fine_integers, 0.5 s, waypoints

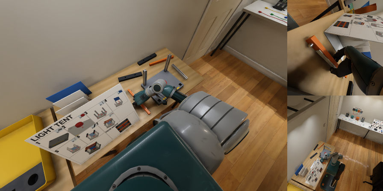R 347 -169 19, 43 3 -90, -8 100 0, 24, tips 15 28 125, 23 65 125, 7 68 125, -10 40 66, -21 39 60. Base. Head -35 63. Camera 102 -40 662, 36 -26 -90, -58 -81 0
34705,-16949,1921,-1056,26993,191,2357,1519,2786,12457,2347,6529,12540,652,6757,12495,-972,4042,6595,-2105,3921,5956,0,0,0,-6186,11068

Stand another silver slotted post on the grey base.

34704,-16950,1920,-1056,26994,192,1440,1526,3094,12367,2360,6122,12566,651,5988,12548,-983,4079,6517,-2077,3923,5961,-1,-12,0,-6183,11067
